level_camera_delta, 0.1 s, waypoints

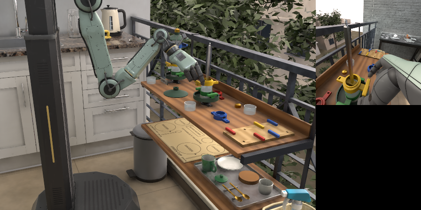R 191 441 1489, 46 87 19, 40 -1 -92, 45, tips 19 12 149, 19 99 150, 8 54 82, -13 49 74. Base. Camera 570, 0 36 93, 100 -1 0

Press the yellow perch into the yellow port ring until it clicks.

R500500500500500500501t500500500i500500500m500499506r500500505 B500500500
